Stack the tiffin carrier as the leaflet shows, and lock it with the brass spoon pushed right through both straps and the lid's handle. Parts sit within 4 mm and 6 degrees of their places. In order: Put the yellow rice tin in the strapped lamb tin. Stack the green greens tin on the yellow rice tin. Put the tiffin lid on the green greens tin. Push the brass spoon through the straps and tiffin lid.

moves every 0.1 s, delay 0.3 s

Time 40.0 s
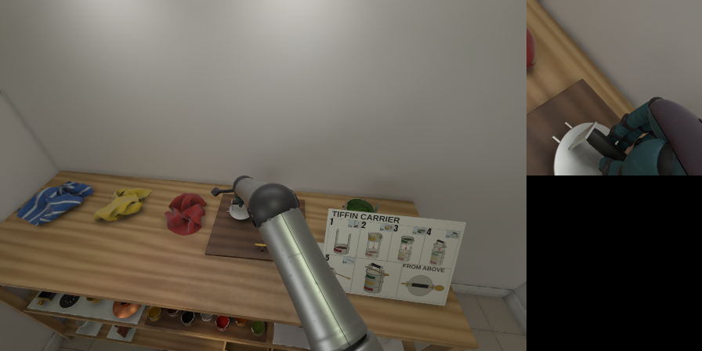C541 R478691424500600500485500599012t517540625i521569628m504566628r486566622l472579609e506590328

R561467489500502500500
R563470488500502500500
R564473488500502500500
R565475488500502500500
R566476488499503500500
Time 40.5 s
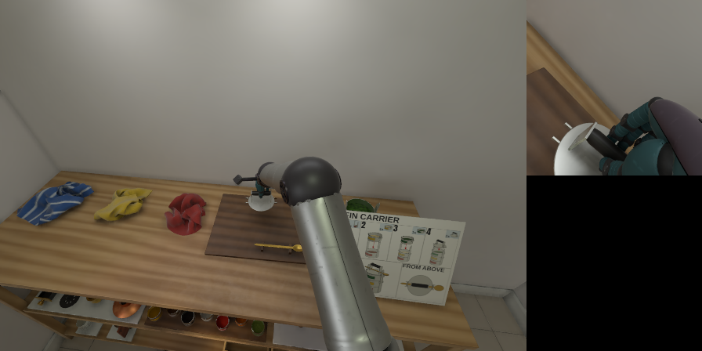C541 R501674420500600500487500599012t517540625i521569628m504566628r486566622l472579609e521570324

R566477488499503500500
R566477488500503500500
R566477488500502500500
R566477488500502500500
R566477488500502500500
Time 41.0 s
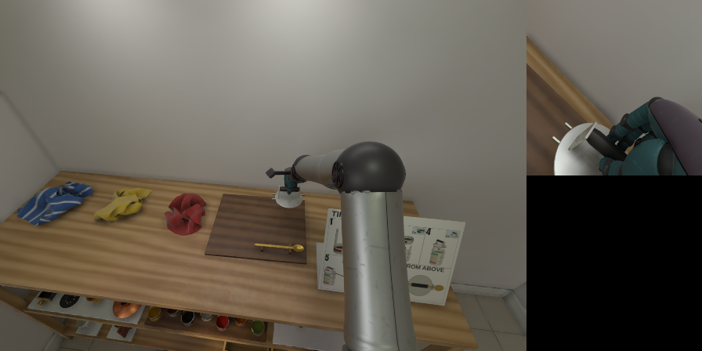C541 R529664415500600500491500600012t517540625i521569628m504566628r486566622l472579609e540559319

R566478488500503500500
R566479488
R566479488500503500500
R567481488
R567485488500502500500
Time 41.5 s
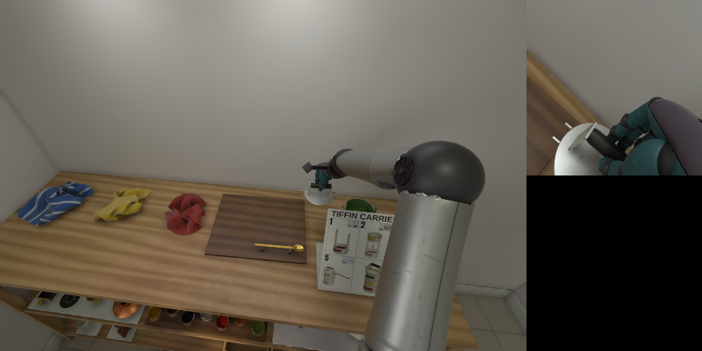C541 R557655411500600500495500600012t517540625i521569628m504566628r486566622l472579609e559554311

R567492488
R563500488500501500500
R548511490
R531517494
R514516496
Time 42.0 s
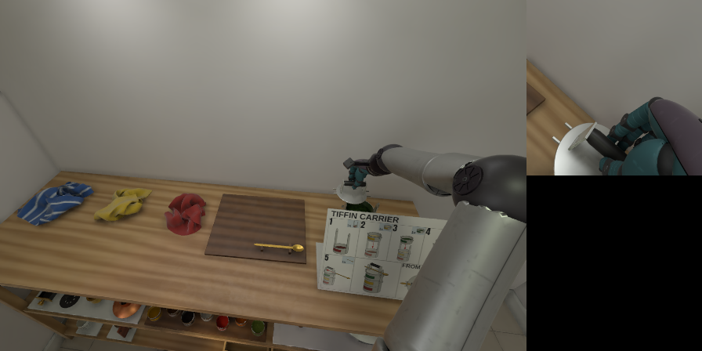C541 R585649406500600500497500600012t517540625i521569628m504566628r486566622l472579609e576553303

hold
hold
hold
hold
hold
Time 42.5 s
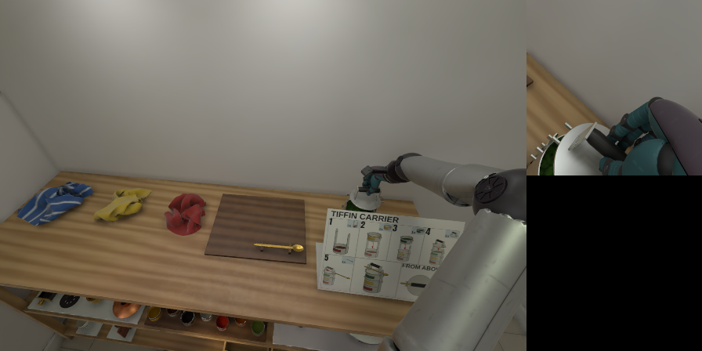C541 R596655404500600500498500600012t517540625i521569628m504566628r486566622l472579609e584558302

hold
hold
R499499499
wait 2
R497502499500501501500
R496506500
R496511500499501502500
R498515499
R499517499
R499518498
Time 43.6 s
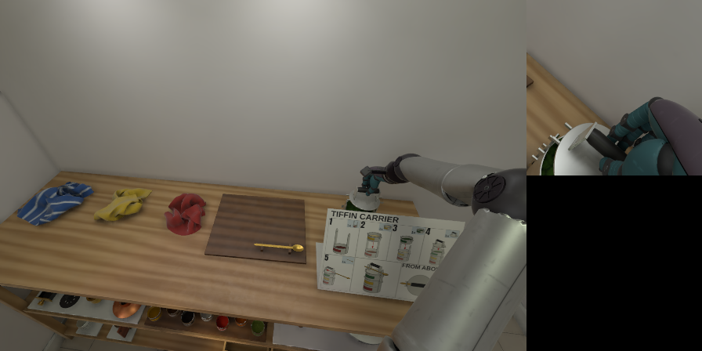C541 R595656404500600500498500600012t517540625i521569628m504566628r486566622l472579609e584558302

R499518499
R499519498
R499517499
R499513499
R499508499
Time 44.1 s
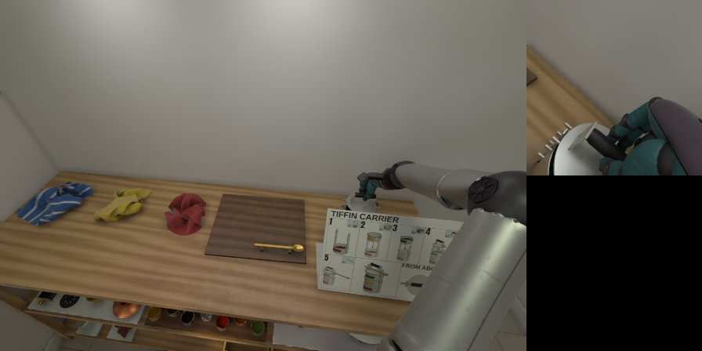C541 R594663404498600499499501600012t517540625i521569628m504566628r486566622l472579609e586562305

hold
Rt498500499r502501500
Rt498498499
Rt498496499m500498499r502502500
Rt499500499i500497500m500498499
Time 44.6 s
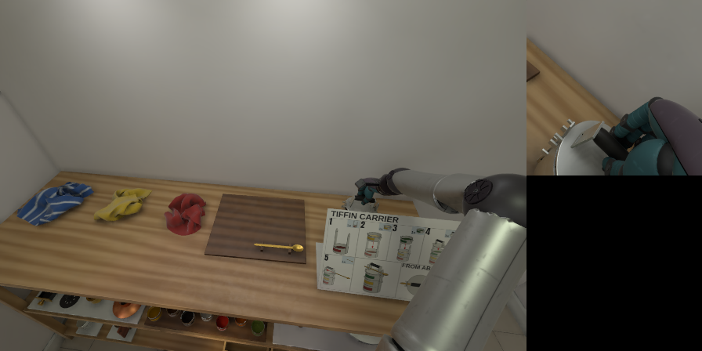C541 R594668404498600499499501600008t514542624i521567628m504564627r486566621l472579609e587565306

R499498499500500498500t500505498i500497500m500497499r499500500
R499498499500500497500t502511497m500496499
R498497499500500496500
R499497499500500497500
R498497499500500497500t501503500
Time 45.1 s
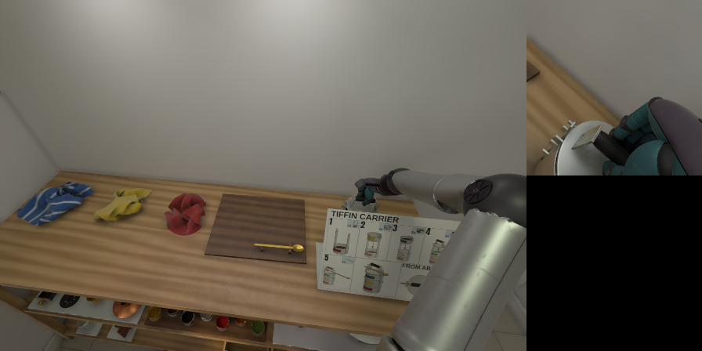C541 R594669404499600499499501600009t512538623i521564628m504561627r488568621l472579609e587564307

R499498499500499496500t501505500
R499498499500499496500t502507499i500496499
R499497499500500496500t502509498m500498499
R499498499500500497500t502510497i500496499
R498500499500500497500
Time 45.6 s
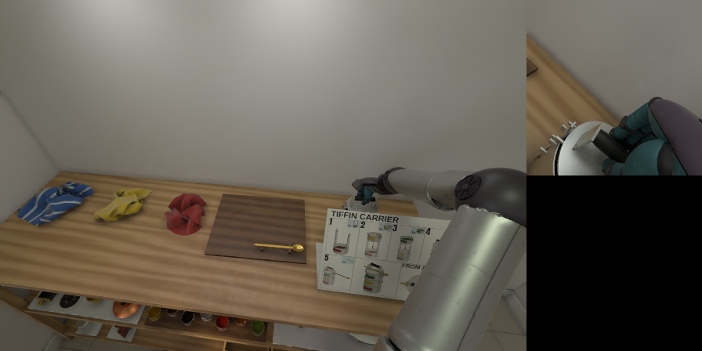C541 R594668404504600499499501600007t513540624i521565628m504560627r487567621l472579609e583563308

R499505499
R499508499
R500507499
R500504499
Rt499496500m500498499
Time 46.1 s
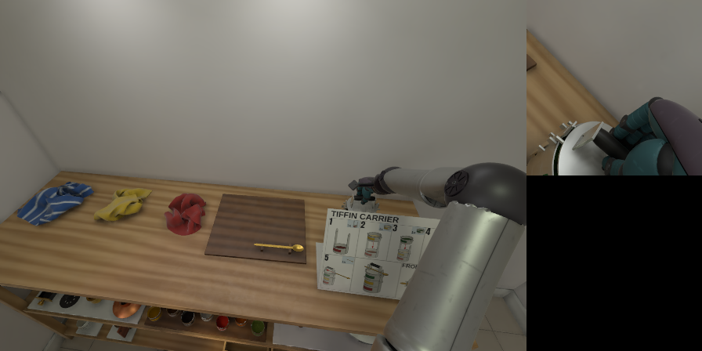C541 R594668405509600499498502600005t514543624i521565628m504560626r487567621l472579609e580561309

Rt498493500
Rt498493500
Rt498495500
Rt500501500i500498500
R500499498500500501500t500503500i500497500
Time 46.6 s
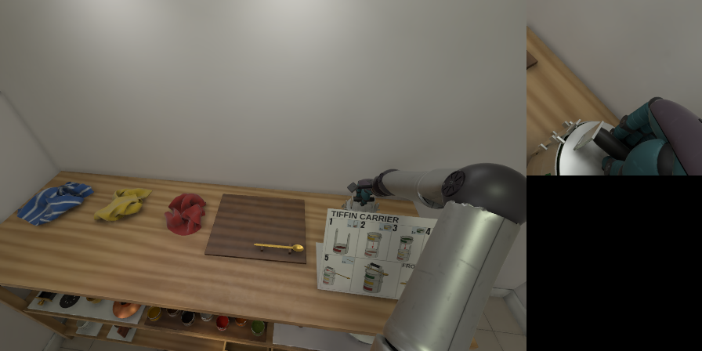C541 R594670405509600499498502600004t514541624i521563628m504558625r487567621l472579609e580562310

R500498499t501504500
R500498499499500502500t501503500
R500497500499500503500t501506499i499496499
R500497500498501503500t502510498
R501497500498501503500t503513496
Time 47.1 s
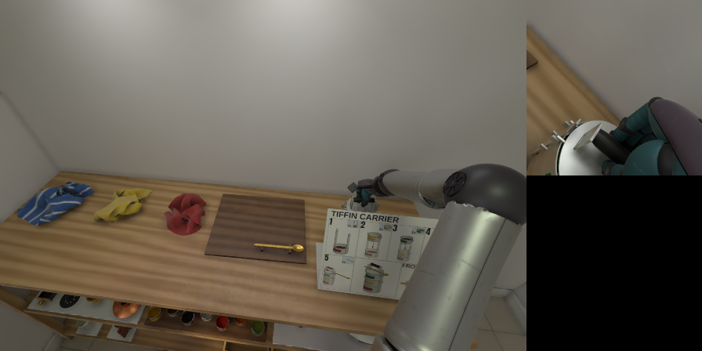C541 R594670404508600498498502600005t513539624i521561628m504557625r487567621l472579609e581563310

R500497500498500503500t503514495
R500498499499500503500t502510496i500495499
R500497499499500503500t502507497
R500497499499500503500
R500498500499500503500
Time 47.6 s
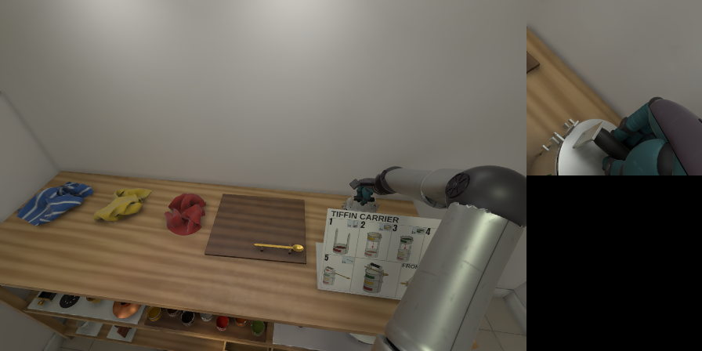C541 R594670405504600496499504600002t514543623i521563628m504557625r487567621l472579609e582563310

R500500499499500503500
R500503499
R500507499
R500508499
hold
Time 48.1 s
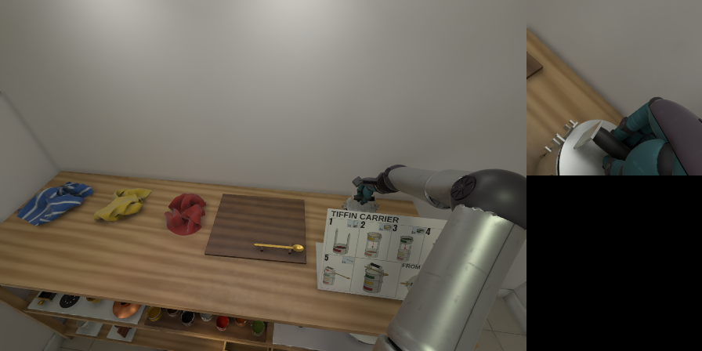C541 R594669405500600494499506600001t515544623i521563628m504557625r487567621l472579609e584565309

hold
R499499499
hold
hold
Rt500499500i500497499
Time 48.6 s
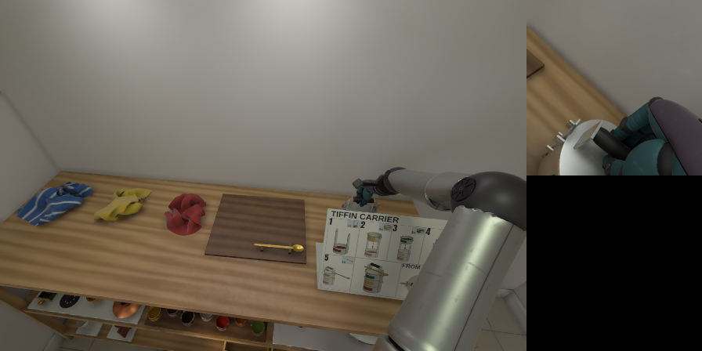C541 R594672405499600494499506600001t515544623i521563628m504557625r487567621l472579609e585566310

Rt500501500i500500501
Rt500498500i500503500m500502500r500502500l500502500
Rt500497500i500505500m500505500r500505500l500505500
Rt500488500i499511498m500511500r500511500l500510500
Rt500474501i499518497m500519500r500517501l500518496
Ri500514498m500514500r500514500l500513496
Ri500507499m500511500r500507500l500505498
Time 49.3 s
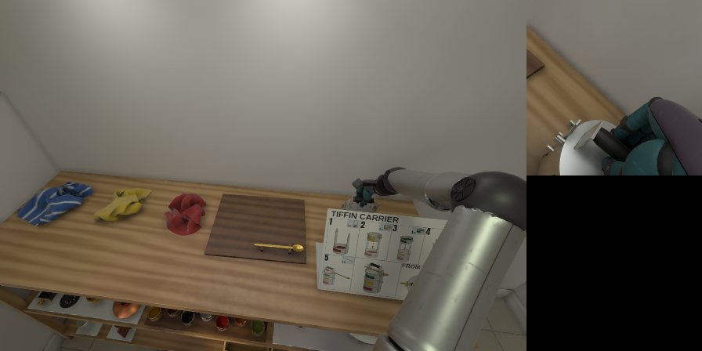C541 R594672405499600494499506600006t515541623i521565628m504559625r487569621l472581609e585566310

Rt500493500i501500500r500499499l500497502
Rr500495500l499497502
Rl500492503
Rl500491502
Rl501490501
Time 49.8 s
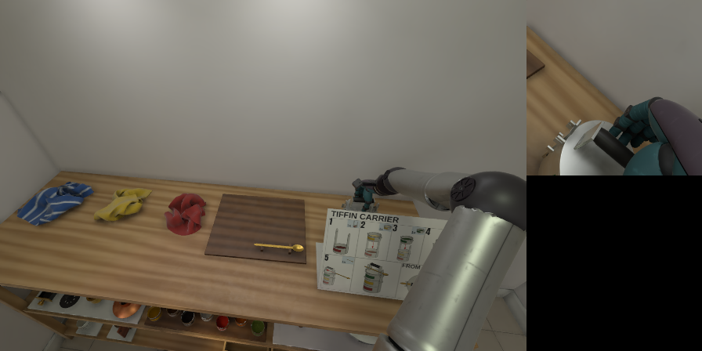C541 R594672405499600494499506600049t514515624i521580626m504579625r487584622l472595607e585566310

hold
hold
Rl500499500
Ri500499500
hold
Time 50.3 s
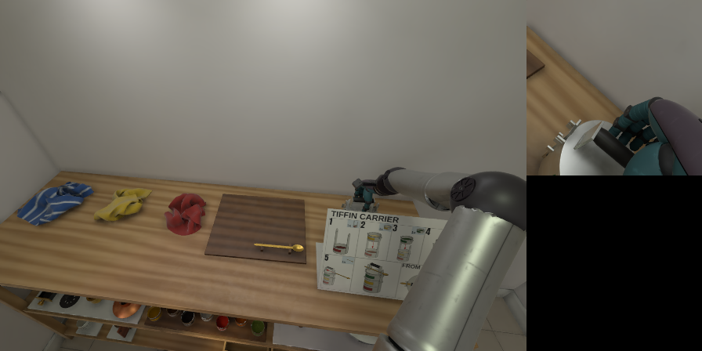C541 R594672405499600494499506600050t514514624i521580626m504579625r487580622l472582609e585566310

R500495499
R500487499
R500476499
R500466499
R500467499
R500478499
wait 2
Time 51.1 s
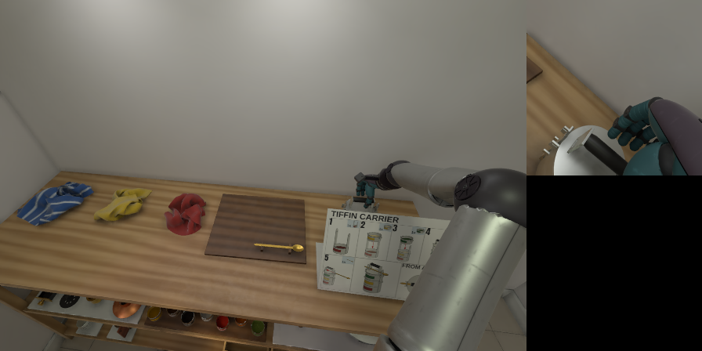C541 R594664405499600494499506600050t514514624i521579626m504579625r487580622l472582609e584563308

R500499499
hold
Rt500499500i499502500
Rt500494501i498508501m500491497r500494498l500498500
Rt500484501i496517500m501474481r501477488l502483498
Rt501478500i496521499m502467462r502461464l506463483
Rt501480498i496517498m502475457r502469454l507460461
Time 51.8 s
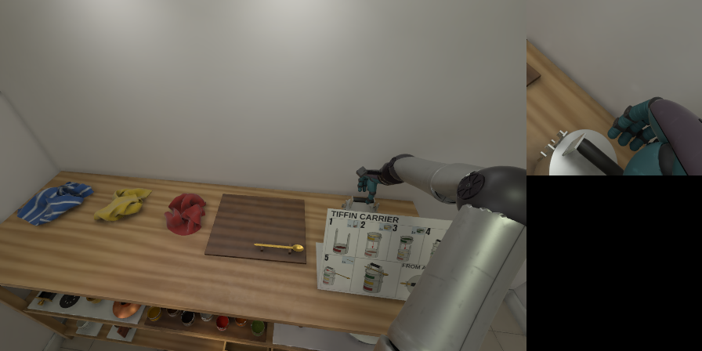C541 R594660405499600494499506600050t514514624i521579626m504579625r487580622l472582609e583561306

Ri498510498m501491472r502484458l504474457
Ri499504499m501497489r501497478l501493470
Rm500499494l500501486
Rr500500498
R499492499t500511501i499489501l500501497
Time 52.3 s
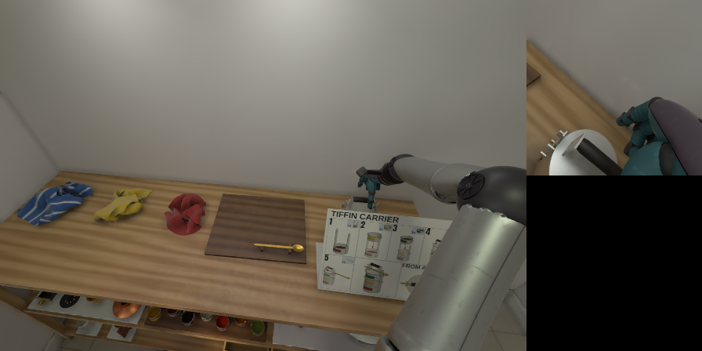C541 R594660405499600494499506600069t515489624i516603625m506544580r490540575l479538574e583561306

R498478499i499488501
R494461499500501500500t500514501i500487501
R488446500501501500500t500512500i500489500
R475444500501501500500t500512500i500489500
R460451500501501500500t500512500i500489500
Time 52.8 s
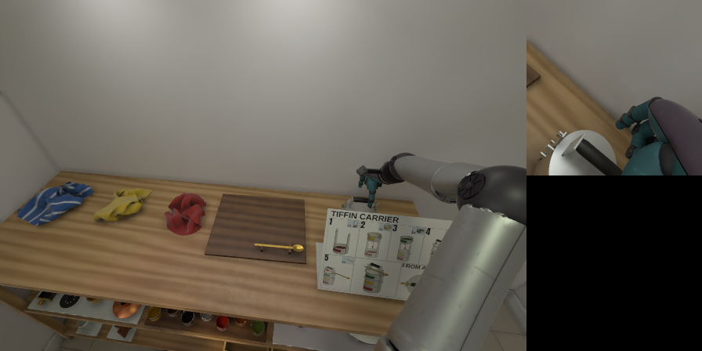C541 R593658405499600494499506600057t515497624i515595626m506543575r490540567l478539560e582560305

R446469499501502500500t500511500i500489500
R438489499502502500500t500510500i500488500
R435507499502502499500t500509500i500488500
R436520497502502499500t500509500i500494500
R438529494503502500500t500502500m500501500
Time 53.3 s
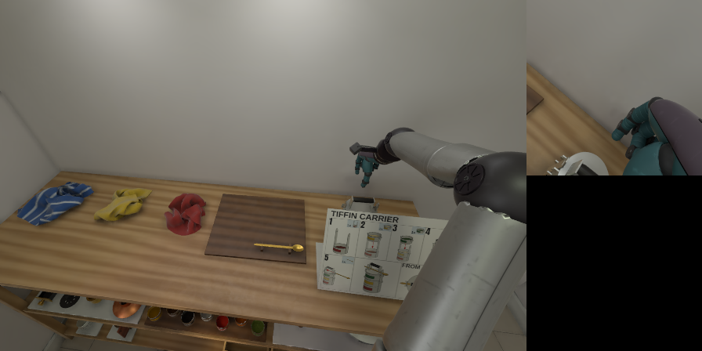C541 R582638405499600495501505600032t515514625i515579626m506543574r490540567l478539560e571550300

R441534490503502500500t500504499i500492498m500501499r500500499l501500499
R444538485503502500500t500504500i500497500m500501500l501500500
R448541480503502499500t500506499i500493499l500500499
R453544474503502499500t500502500i500502500m500500501l500500501
R458547470502502500500i500502500
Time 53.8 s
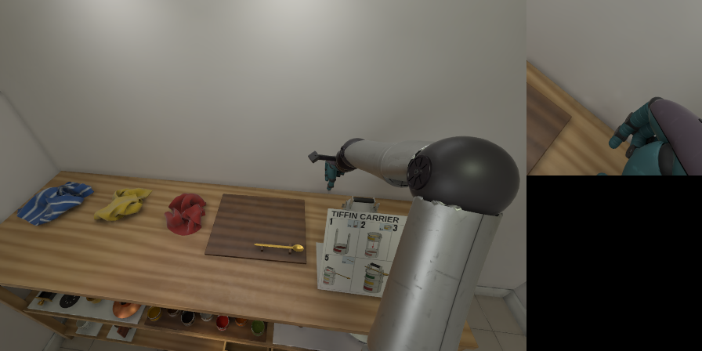C541 R555646404499600499504501600017t515523624i515568625m506543574r490540566l479539560e556546302

R463550467502502500500
R469552467502502500500
R474555468502502499500
R479558471502502499500
R483561475502502500500
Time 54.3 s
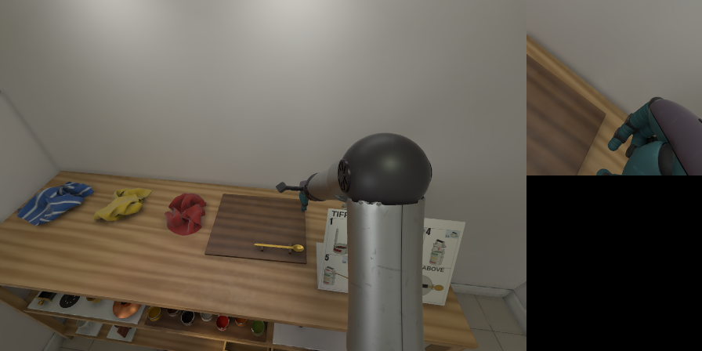C541 R535665394500600502507498600012t515527624i515566625m506544575r490540566l479539560e535548306

R487564481
R492559487501501500500e467547526
R496549493e475542522
R498532496e484530514
R500516498501500500500e493516508
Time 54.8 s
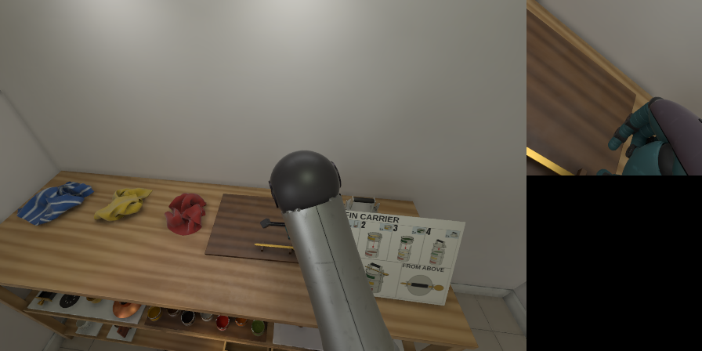C541 R525690383500600505510495599013t515527624i515566625m506544575r490540566l479539560e515561315

Re498506503
hold
hold
hold
hold
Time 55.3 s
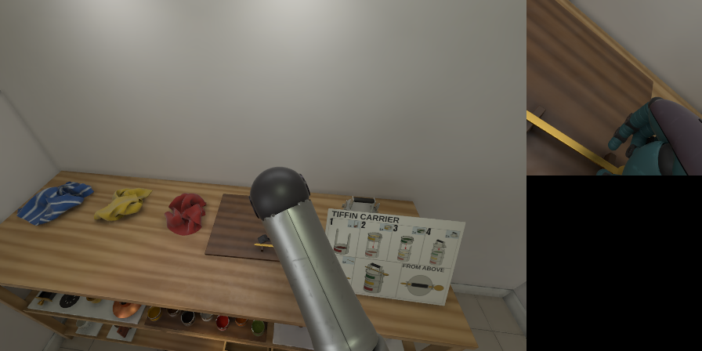C541 R524704381501600506510494599013t515527624i515566625m506544575r490540566l479539560e508573321

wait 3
R502504499t500502500i500498500l500500499
R503509499t501508498i501492498m500500498r500501499l500500498
R503512499t500503499i500497499m500500499r500501500l500500499
R502511500t501509498i501491498m500500498r500500498l500500498
Rt499499501i499501501m500500501r500500501l500500501
Rt500506499i500494499m500500498r500500499l501500499
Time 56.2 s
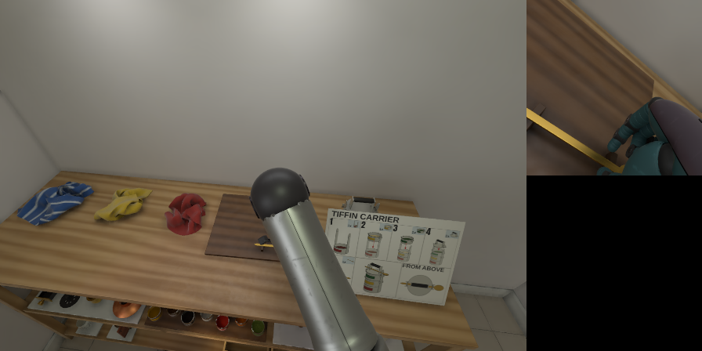C541 R525706381501600506510494599006t516531623i516562624m506544574r490540565l478539559e508574322

Rt499495502i499506502m500500501r500500502l501500501
R501500498i499505501m500500501r500500501
Rt499494501
Rt499504500i500496500
Ri501495500
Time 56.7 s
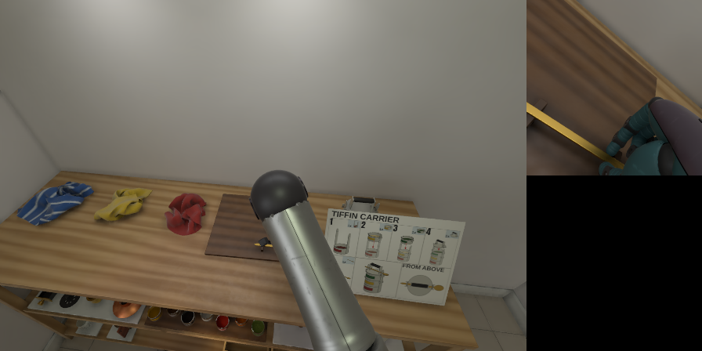C541 R525708382501600506510494599003t515534624i516560625m506544573r490540565l479539559e508577323

Rt500505500
Rt500504500i501495500
Rt499504500
Rt499504500i500497500
Rt500502499i500497499
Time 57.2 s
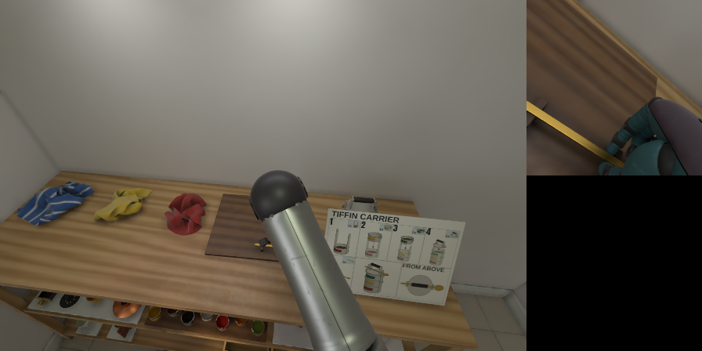C541 R525709381501600506510494599001t515535624i516559625m506544574r490540566l479539559e508577323

Rt500504498i500495498m500500497r500500498l500500498
Rt500506498i501493498r500500497
Rm500500497l500500497
Ri501495499m500500497r500500497
hold
hold
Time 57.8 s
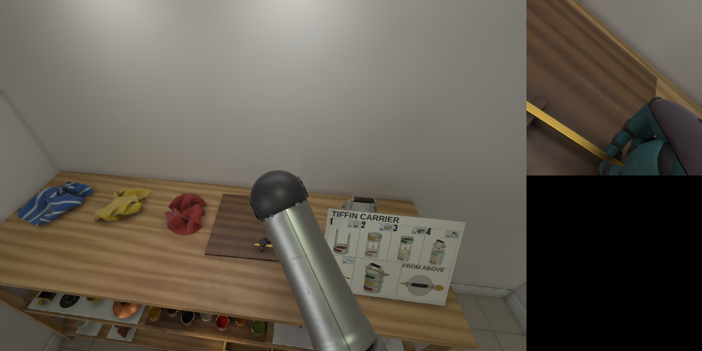C541 R525709381501600506510494599000t516536624i516557625m506544572r490540564l479539558e508577323

Rt500504499m500500499r500501499l501499500
hold
hold
Rl501500499
hold
Rt500504499
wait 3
R500495499
R501490499
R501479500
R501469500
R502455502
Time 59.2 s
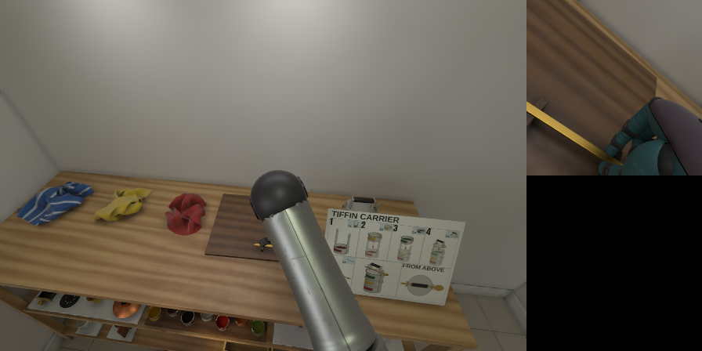C541 R525708381501600506510494599000t516536625i516556626m506544569r490541561l480539555e508577323

R502445503
R504437505
R505433507
R506431508
R508431510
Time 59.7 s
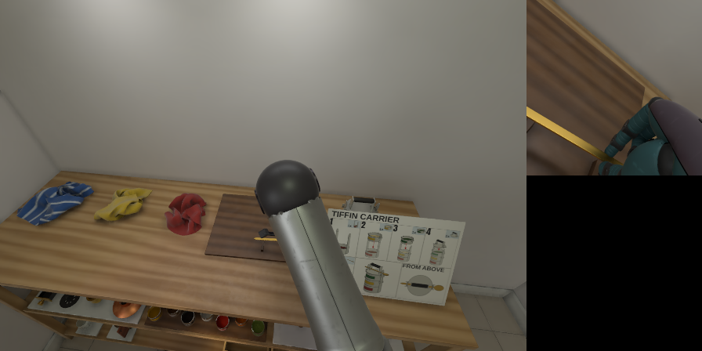C541 R525694382501600506510494599000t515536625i516556626m506544569r490541561l480539555e511565316

R510431512500501500500
R514433514
R519435515
R525439515
R534447516
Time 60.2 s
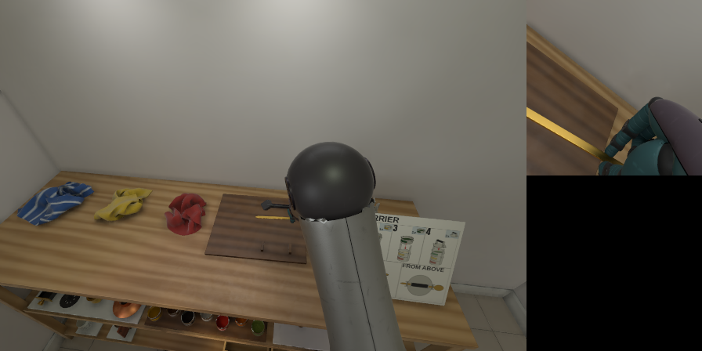C541 R527666386500600506510494599000t515536625i516556626m506544569r490541561l480539555e521547301

R543458516
R552472516
R559485514500501500500
R564496512
R566505511
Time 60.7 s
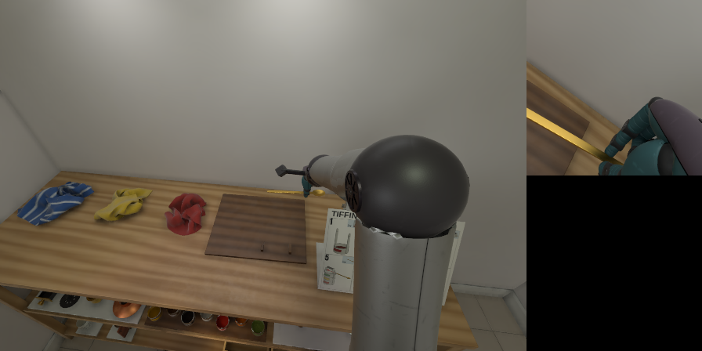C541 R539641394501600506511494599000t515536625i516556626m506544569r490541561l480539555e536539292

R568510508
R569512506
R569513503501501500500
R569513501
R569513499
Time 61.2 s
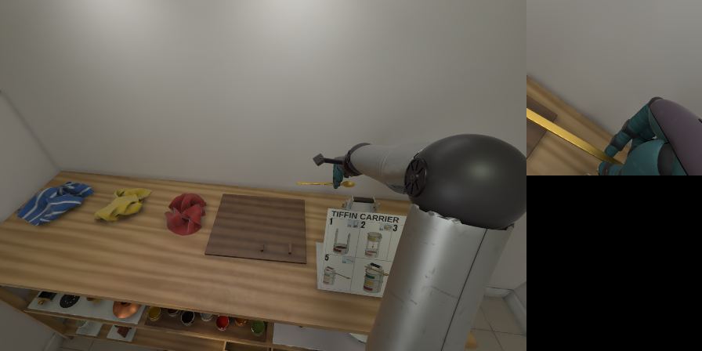C541 R565640399501600505512495599000t515536625i516556626m506544569r490541561l480539555e554541295

R569513497
R568513496
R568513495
R568512495
R568513494501501500500
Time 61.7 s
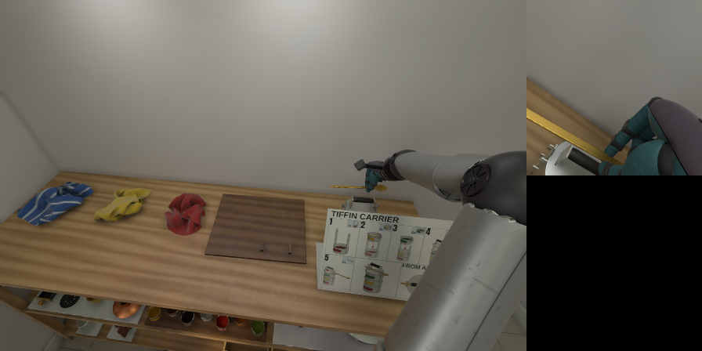C541 R594646400501600506512494599000t515536625i516556626m506544569r490541561l480539555e574549297

R568514495
R566517496
R563522498
R557528499
R547535500
